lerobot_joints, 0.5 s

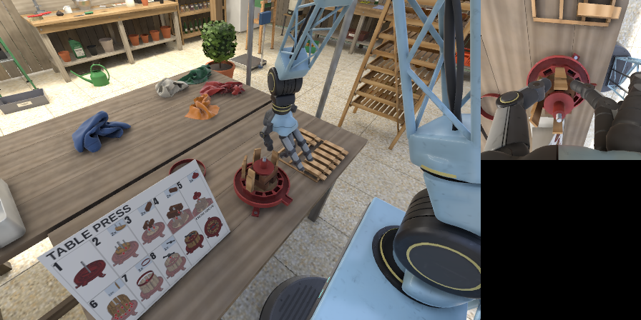R joints 3 25 -24 126 13 32 147, 520 -209 184, -3 -4 -100, -100 4 3, 36, tips 0 -31 176, 30 123 158, 0 28 178, -30 123 158. Torso joints 554. Camera 219 372 744, 46 -55 -70, -76 -65 2
{"j1.pos": 2.5, "j2.pos": 25.0, "j3.pos": -23.7, "j4.pos": 126.2, "j5.pos": 13.2, "j6.pos": 31.9, "j7.pos": 147.0, "grip.pos": 23, "thumb_x.pos": 0.0, "thumb_y.pos": -30.6, "thumb_z.pos": 176.1, "index_x.pos": 30.3, "index_y.pos": 122.7, "index_z.pos": 158.4, "middle_x.pos": 0.0, "middle_y.pos": 28.2, "middle_z.pos": 177.8, "ring_x.pos": -30.3, "ring_y.pos": 123.3, "ring_z.pos": 158.3, "t1.pos": 553.6}

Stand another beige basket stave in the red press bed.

{"j1.pos": 15.1, "j2.pos": 27.6, "j3.pos": -19.9, "j4.pos": 120.6, "j5.pos": 11.6, "j6.pos": 34.0, "j7.pos": 130.7, "grip.pos": 23, "thumb_x.pos": 0.0, "thumb_y.pos": -30.8, "thumb_z.pos": 176.0, "index_x.pos": 30.3, "index_y.pos": 123.8, "index_z.pos": 157.0, "middle_x.pos": 0.0, "middle_y.pos": 27.7, "middle_z.pos": 177.8, "ring_x.pos": -30.3, "ring_y.pos": 125.3, "ring_z.pos": 156.3, "t1.pos": 552.6}
